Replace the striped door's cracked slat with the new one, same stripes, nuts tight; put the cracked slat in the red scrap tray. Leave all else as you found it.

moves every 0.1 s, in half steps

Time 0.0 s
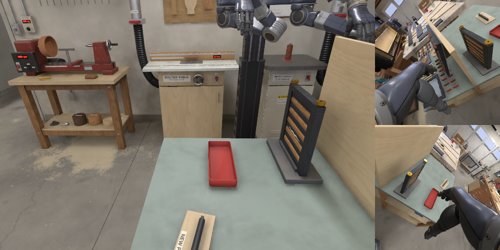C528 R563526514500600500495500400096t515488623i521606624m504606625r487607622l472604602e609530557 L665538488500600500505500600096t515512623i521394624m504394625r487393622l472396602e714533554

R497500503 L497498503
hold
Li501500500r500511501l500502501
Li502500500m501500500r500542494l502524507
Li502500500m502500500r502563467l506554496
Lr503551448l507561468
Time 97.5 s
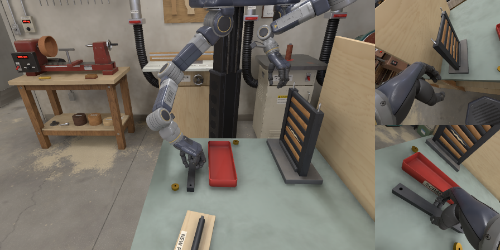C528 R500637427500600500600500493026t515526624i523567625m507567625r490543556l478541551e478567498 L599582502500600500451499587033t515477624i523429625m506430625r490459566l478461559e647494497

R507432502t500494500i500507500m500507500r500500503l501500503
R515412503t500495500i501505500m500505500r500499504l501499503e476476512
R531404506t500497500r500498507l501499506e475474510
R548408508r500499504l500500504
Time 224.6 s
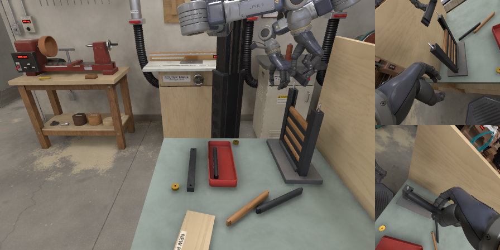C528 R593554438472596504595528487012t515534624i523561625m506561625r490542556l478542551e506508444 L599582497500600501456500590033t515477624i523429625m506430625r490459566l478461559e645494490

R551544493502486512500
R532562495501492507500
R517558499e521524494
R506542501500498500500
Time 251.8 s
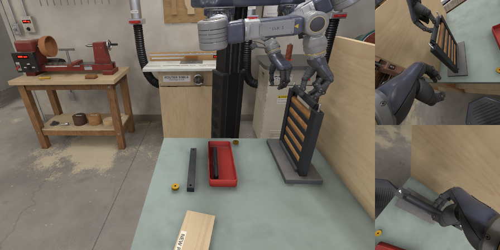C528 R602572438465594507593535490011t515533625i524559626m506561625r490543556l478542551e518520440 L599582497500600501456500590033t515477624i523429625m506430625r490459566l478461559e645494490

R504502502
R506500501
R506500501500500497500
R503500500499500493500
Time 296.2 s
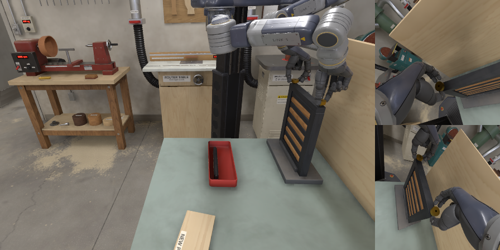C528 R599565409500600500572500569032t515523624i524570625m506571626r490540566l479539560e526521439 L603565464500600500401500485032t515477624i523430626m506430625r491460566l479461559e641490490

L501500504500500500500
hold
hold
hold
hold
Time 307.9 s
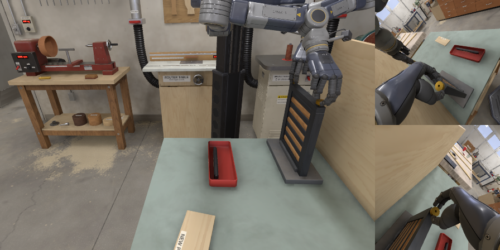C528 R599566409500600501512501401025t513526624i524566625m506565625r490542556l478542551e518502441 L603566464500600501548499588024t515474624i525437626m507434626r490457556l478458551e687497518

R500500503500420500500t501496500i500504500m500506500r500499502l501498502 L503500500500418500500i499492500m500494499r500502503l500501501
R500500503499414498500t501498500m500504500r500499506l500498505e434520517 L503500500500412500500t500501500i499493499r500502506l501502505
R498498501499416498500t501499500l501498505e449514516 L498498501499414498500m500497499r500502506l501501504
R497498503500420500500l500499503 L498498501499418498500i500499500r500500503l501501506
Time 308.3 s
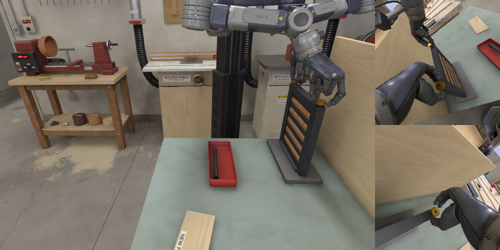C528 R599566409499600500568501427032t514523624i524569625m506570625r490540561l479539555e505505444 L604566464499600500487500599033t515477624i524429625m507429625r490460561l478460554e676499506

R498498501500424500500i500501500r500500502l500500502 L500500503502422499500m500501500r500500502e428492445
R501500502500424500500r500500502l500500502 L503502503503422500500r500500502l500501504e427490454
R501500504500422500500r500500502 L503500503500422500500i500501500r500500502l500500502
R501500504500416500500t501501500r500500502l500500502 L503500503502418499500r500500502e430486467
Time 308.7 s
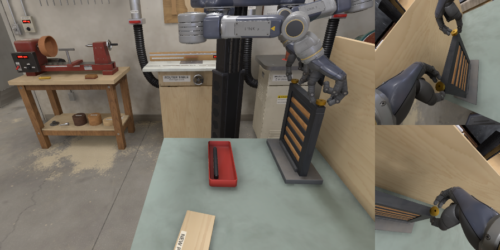C528 R599566409499600501597501475032t514523624i524570625m506570625r490540564l478539558e503516444 L604566464499600500434500575032t515477624i524429625m507430625r490460564l478461559e661498495

R501500504498410501500r500500502 L503500503502412499500r500500502e429474475
R501498504497406500500l500500502 L501496504499408498500e429470482
R499498506499406498500 L502498506500408500500e436466490
R502498506500418500500 L501498504500418500500e454478494
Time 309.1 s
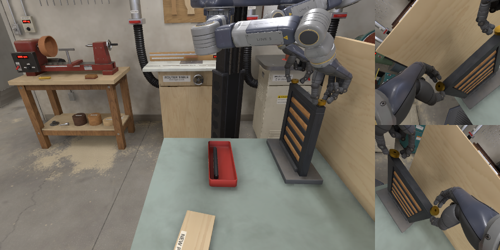C528 R599566409500600500590500543032t515523624i524570625m506570625r490540566l478539560e516522440 L604566464500600500401500517032t515477624i524430625m507430625r490460566l478461559e646492491

R502500506498436501500 L503498503500438500500e468486498
R501498504498460501500 L503500503500462500500e480488501
hold
hold
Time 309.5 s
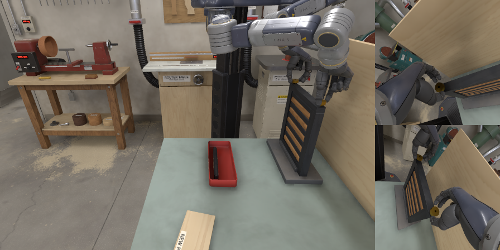C528 R599565409500600500572500569032t515523624i524570625m506570625r490540566l478539560e526521439 L604566464500600500401500485032t515477624i524430625m507430625r490460566l478461559e641489491

hold
hold
hold
R503500503t500505500i500497500m500495500 Lt500496500i500505500m500505500
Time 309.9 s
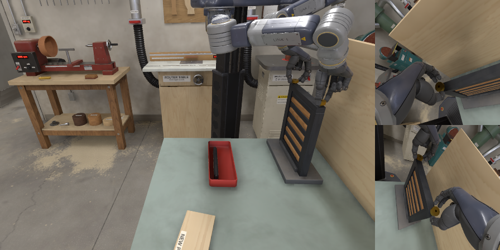C528 R599566409500600500572500569032t515523624i524570625m506570625r490540566l478539560e526521439 L604566464500600500401500485032t515477624i524430625m507430625r490460566l478461559e641489491

hold
Rt500505500i500497500m500495500 L501498504t500496500i500505500m500505500
Rt500499500i500497500m500495500 Lt500501500i500505500m500505500
Rt500499500i500497501m500495500 Li500505500m500505500
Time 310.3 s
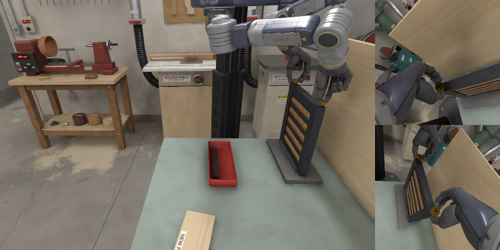C528 R599566409500600500573500569024t515527625i524567625m506565625r490540566l478539560e526521439 L604566464500600500401500485024t515475624i524436625m507436625r490460566l478461559e641489491

Ri500497501m501500500 Li500505500m500505500
Ri500496500m500501500 Li500505500m500499500
R500500503499502498500i500494500 L500500503500502500500i500505500
R500500503499516498500t500502500i500498500m500499500 L500500503500516500500t500496499i499501499m500503499
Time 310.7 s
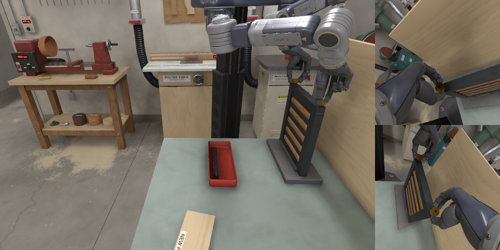C528 R599566409500600500573500568023t515526625i524563626m506565626r490540566l478539560e526521439 L604566464500600500401500486023t515477624i524441626m507437625r490460566l478461559e641489491

R500498503500536500500t501510497i499496498m500495498r500500499l501500499 L500500503500536500500t500489498i499504498m499507498r500500498l501500499
R498498501500558500500t502518495i498492497m500492497r500500497l501500497 L500498503500558500500r500500497l501500497
R500498503500576500500t503521494i498489496m499490496e429500514 L500498503500576500500t500490498i499505498e537496511
R500496503500582500500t503517496m499492497r500500497l501500497 L501498504500582500500t499488497i499506498m500506498r500500497l501500497
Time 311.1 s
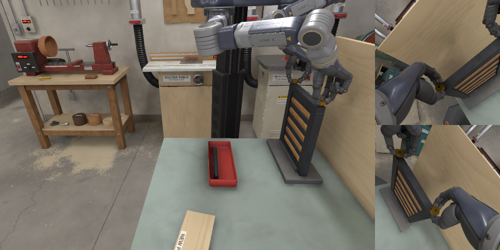C528 R599566409499600500594501534019t514529624i524564626m506563625r490540563l479539557e513523441 L604566464500600500404500526019t516474624i524440625m506439625r490460563l479461557e646488492

R503496503500584500500t503518494i498488496m499491496r500500497l501501497e440478518 L501498504500582500500t499486497i498507498m500507497r500500497e558504518
R503496503499584498500 L501498504500584500500t499485496i498508498m500508497l500500498e569512522
R503496503499584498500t502515496i499490497m500493498r500500497l500500498 L501498504500584503500t499483495i498509497m500509496r500500497l500500498e580528526
R503496503500580500500t502512497i499491497m501495498r500500497l500500498 L501498504498580501500t499481495i498510497l500500498
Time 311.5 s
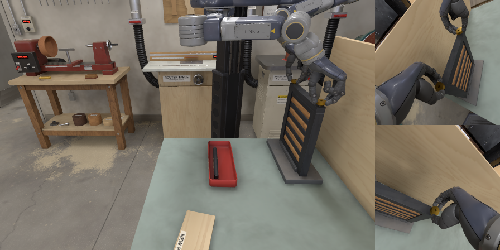C528 R599566409499600500596501472019t515529624i524563626m505562625r491540560l479540555e502515445 L603566464500600501438499578018t517473624i524440626m506439625r490460560l479461554e660490497

R503496503502578499500l500500498 L502500506498576501500t498482495i498511496m500510496r500499497l500499498
R503498503502578499500m500495498r499501498l500501498e517468496 L502498506500576500500l500499498
R503498503500580500500t502514496i498492498 L501498504500580500500
R503496503500582500500r500501499l500501499 L502500506500582500500e570510562
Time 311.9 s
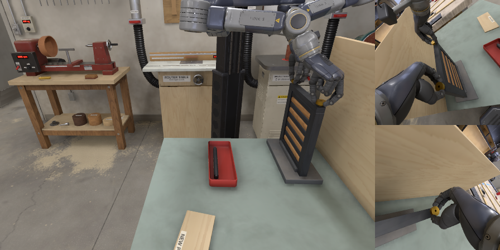C528 R599566409499600501570501429019t514528624i524563625m506562625r490541558l479540552e505505444 L603566464500600500484500599018t517473624i524440626m507439626r490459557l479460552e675492507

R503496503500584500500t503516495i498491497m500494497r500501499l500501499 L502500506501582502500r499499499l500499499
R503498503499580498500t504518495i498490497m500493497 L502500506501578502500
R501498502500576500500t504520494i498489496m500492497r500501499l500501499 L502500506501574502500e541516544
R501496502500568500500r500501499 L504498505501566502500m499511495r500498499
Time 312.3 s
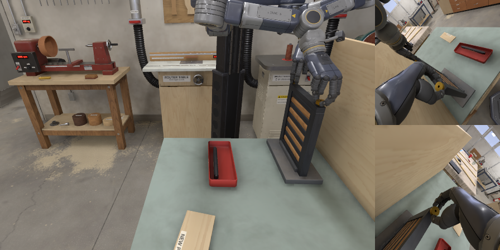C528 R599566409500600500511500401019t514528624i524562625m506561625r490542556l478542551e518502441 L603566464501600500549499587018t516473624i524440625m507438626r490458556l478459551e686495518

R503496503500556500500 L504498505500554503500
R503498503501540502500 L503498503500538503500
R503498503501522502500 L503498503501518502500
hold
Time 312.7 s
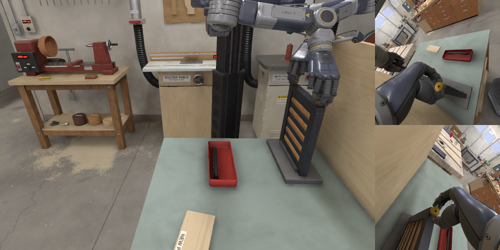C528 R599566409500600500481500402019t513528624i523562625m506561625r490542556l478542551e526502440 L603566464500600500573500569018t516473624i524440625m507438626r490457556l478459551e689500520

hold
R503496503500494500500t505517495i499491497m499494497 L504498502500494500500t499485496i499509497m499510496
R503498503500488500500t502507498i499496499m500497499e491494502 L504498502500486500500t499494499i500504499m500504499e494482499
R503498503502474499500t500499500i500501500m500501500 L504498502500472500500t500501500i500499500m500499500
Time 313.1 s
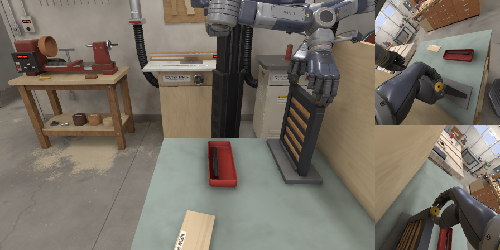C528 R599566409500600500485500401019t514528624i524562625m506561625r490542556l478542551e525502440 L603566464500600500570500572019t515473624i524440625m506438626r490457556l478459551e689499520

R503498503502458499500t499498500i500502500m501502500 L504500502502456499500t500502500i499498500m500498500
R503498503500440500500t499497500i500503500m500503500e447504507 L504500502502440499500t501503500i499497500m500498500e487510477
R503498503500428500500t499497500i500504500m500504500 L504500502500428500500t500504500i499497500m500497500e484544461
R503498503500420500500t500496500i500505500m500507500r500500503l500499503 L504500502500418500500i500492499m500493499r500502504l500500502
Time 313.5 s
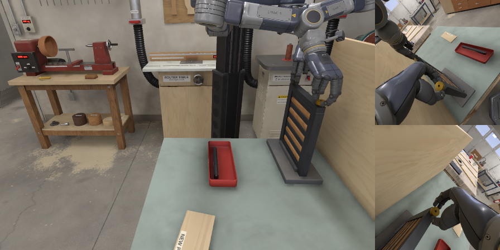C528 R599566409500600500527500404026t513524624i524566625m506565625r490542556l478542551e514502442 L603566464500600500535500594026t515476624i524435626m507434626r490457556l478459551e686500516

R500500503500416500500t501499500i500504500r500499504e436522516 L503500500500412500500t500501500i500492499r500501504l500501503
R497498503500416500500m500503500r500498507l501498506e450518515 L498498501500414500500m500497499r500502507l501502506
R496498501500420500500l500499503 L498498501500420500500t500499500i500499500
R498498501499422498500t501500500r500500504l500500503 L501500504502422499500r500500503l500500503e428498445
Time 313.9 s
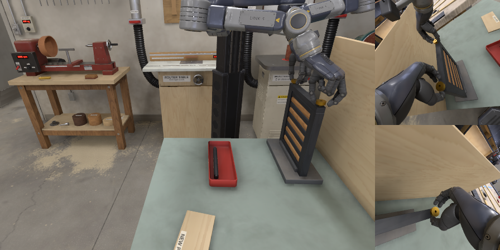C528 R599566409499600500573501432032t514523624i524570625m506571625r490541562l478540555e503507445 L603566464499600500479500598034t515477624i524428625m507429625r490459562l478460556e673499502

R500500503499422498500t501500500r500500502l500500502 L503502503502422499500r500500502l500500502e427486454
R500500503498422501500r500500502 L503500503500422500500r500500502l500500502
R501500504498418501500 L501498504500418500500e428482468
R502500506498410501500r500500502l500500501 L501500504502412499500r500500502e426472475
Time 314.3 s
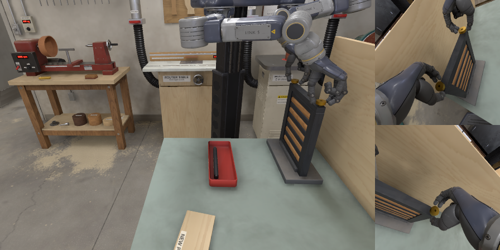C528 R599566409499600500600501491032t515523624i524570625m506570625r490541565l478540558e505519444 L604566464499600500423499564032t515477624i524429625m507429625r490459565l478461559e657497493

R501498504498406501500 L503498503502408499500r500501501e429470482
R501498504500406500500 L502498506500406500500e439476488
R501500504500418500500l501499501 L503498503499418498500e454480494
R502500506500436500500 L503500503500438500500e465482498
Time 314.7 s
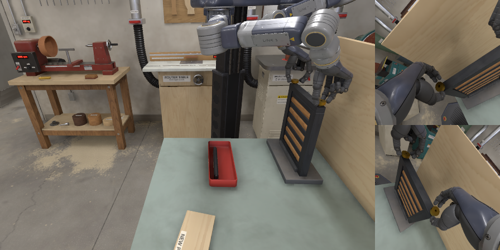C528 R599566409500600500583500555032t515523624i524570625m506570625r490541566l478540559e520522439 L604566464500600500400500502032t515477624i524429625m507429625r490460566l478461559e644491491

R499498506498460501500 L501498504500464500500e478484502
L501498504500486500500
R498498504
hold
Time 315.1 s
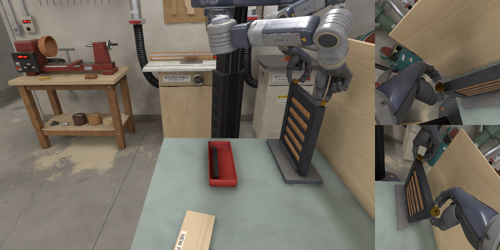C528 R599566410500600500572500569032t515523624i524570625m506570625r490541566l479539560e526521439 L604566464500600500401500485032t515477624i524429625m507429625r490460566l478461559e641489491

hold
R501498502500500500500
Rt500505500i500495500m500495500 Lt500495500i500504500m500505500
R503498503 L500498503498500501500
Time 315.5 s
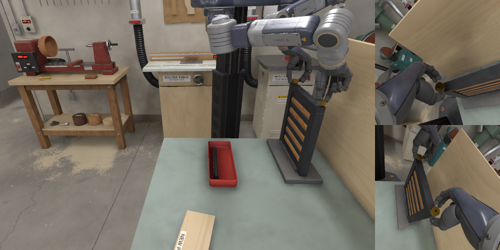C528 R599566409500600500572500569030t515524624i524569626m506569625r490541566l479539560e526521439 L604566464500600500401500485031t515476624i524430625m507430625r490460566l478461559e641489491

Ri500494500m500495500 Lt499500500i500504500m500505500
Rt500499500i500494500m500495500 Lt500502500i500504500m500505500
Ri500497500m500495500 Lt500502500i500504500m500505500
Ri500500499m500498500 Li500504500m500505500
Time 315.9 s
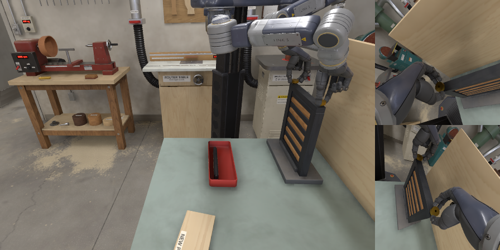C528 R599566409500600500572500569023t515525624i524563626m506563626r490541566l479539560e526521439 L604566464500600500401500485025t515476625i524436625m507437625r490460566l478461559e641489491

Rt501509498i499496498m500498498r500500499l500500499 Li500504500m500505500
Rt501517496i499493498m500496498r500500497l500500497 Li500504500m499500500
R498498501500504500500t501512498l501500497 L500500503500504500500i500504500
R500498503500520500500t501512497i499492498m500495498r500500497 L498500504500520500500i500505500m500499499
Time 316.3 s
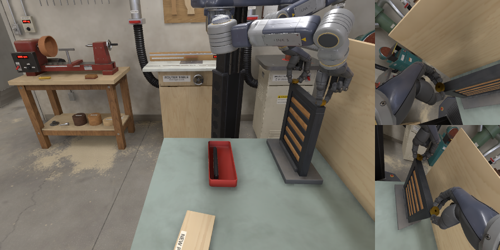C528 R599566409500600500573500568020t515528624i524564625m506563625r490540564l479539557e526521439 L604566464500600500401500486023t515477625i524440625m506438626r490460566l478461559e641489491

R501498504499538498500i499491497m499494497r500500497l501501498 L500498503500538500500t500493499i499502500m500504499
R500498503499560498500l500500498 L500498503500560500500t501487497i499504498m500507498r500500497l501500498
R501498502500576500500t502512497i498492498r500500497l500500498 L500500503500576500500t501483496i498507497m500509497e539500510
R501498502500582500500t503513497r499500497l500500498 L500500503500582500500t500485496m500507497r500500497l501500497
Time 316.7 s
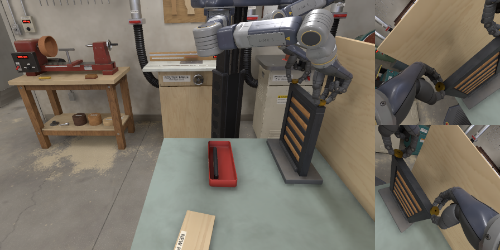C528 R599566409500600500595500533019t514528624i524563625m506562624r491540561l479539555e513523441 L604566464500600500404500528020t516475624i524440626m506439625r490460564l479460558e646487493

R501498502500584500500t503515496i498490497m500494498l500501498e440482518 L500500503498582501500t499484496i499509497m500509497r500500497e559508516
R501498502499584498500t503517495i498489497m500493498r500501497l500501498 L500500503498584501500t500483495i499510496m499510496r500500497l501500498e570520520
R501498502499584498500t502512497i499491498m500496499l500501498 L500498503500582500500t500481495i498511496m499511496r500500497l500500498e580526526
R501498502502580499500r500501498 L501498504500580500500t500480494m499511495r500500497l500500498
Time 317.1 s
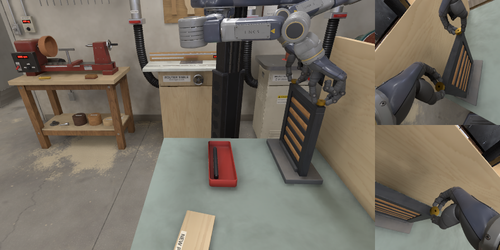C528 R599566409499600499596500471019t515528624i524563626m506562625r490541558l479540552e502516445 L603566464500600500439500579019t516474624i524440625m506440626r490460561l479460555e660490497

R503498503502578499500i498492497l500501499e503458500 L501500504501578502500l500500498
R503498503500580500500r499501499e516474495 L501498504501578502500r500499498l500499498
R503498503500584500500t502514496i498491497 L501498504498582501500e572504560
R501498502500586500500t502516495m500495498r500501499 L501498504498584501500
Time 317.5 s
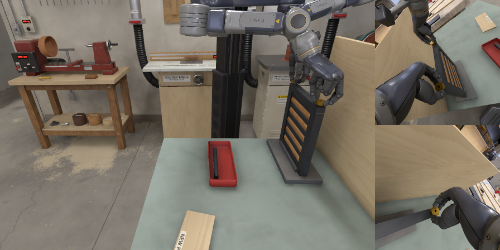C528 R599566409500600500562500422019t514528624i524562625m506562625r490542557l478541551e505508444 L603566464500600501495499600019t516474624i524440625m506440625r490460558l479460552e675491508

R501498502500584500500t503518495i498490497m500494498r500501499 L502500506501582502500t499480494m500511495r500499499l500499499
R501498502500580500500t503519494i498489496 L502500506501578502500e547512552
R501498502500574500500 L501498504501572502500
R501498502500564500500t504519494e565496488 L501498504500562503500t499481495m499513495r499499499l500499499
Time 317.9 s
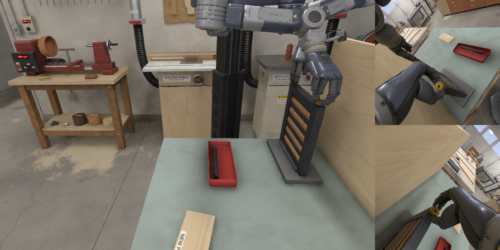C528 R599566409500600500508500400019t514528624i524562625m506561625r490543556l478541551e518505441 L603566464501600501551499586019t515473624i524440625m507439626r490459557l478459552e685494518

R501498502500554500500 L503498503500552503500
R503498503501538502500 L503498503501536502500
Lr500498499
hold
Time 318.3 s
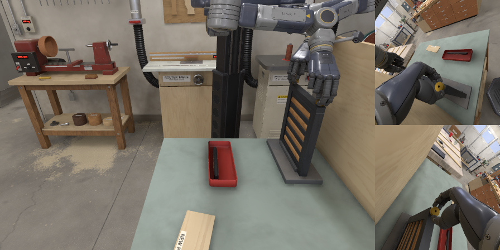C528 R599566409499600500481500402019t513528624i524562625m506561625r490543556l478541551e526505439 L603566464500600500573500569019t515473624i524440625m506439626r490458556l478458551e689500520

hold
R501498502500496500500t503510498i499495499m500497499 L503498503500494500500t500490497i499505498m500506497r500501500
R501498502500488500500t499500500i500499500m500499500 L503498503500486500500t500499500i500499500m500500501
R503498503502474499500t500499500i500501500m500502500e477496503 L504500502501472502500t500502500i500498500m500499500
